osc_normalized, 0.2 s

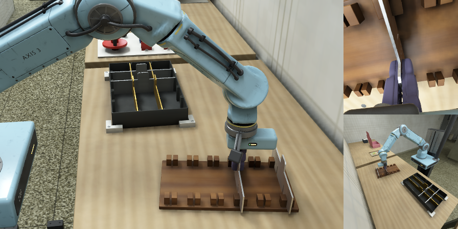R 669 -49 59, 0 0 -100, 99 -15 0, 2. Base. Camera 418 -812 635, 11 86 -49, 99 -13 1

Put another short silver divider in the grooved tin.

[-0.002, -0.006, 0.050, 0.000, 0.000, 0.000, 1.00, 0.000, 0.000, 0.000]
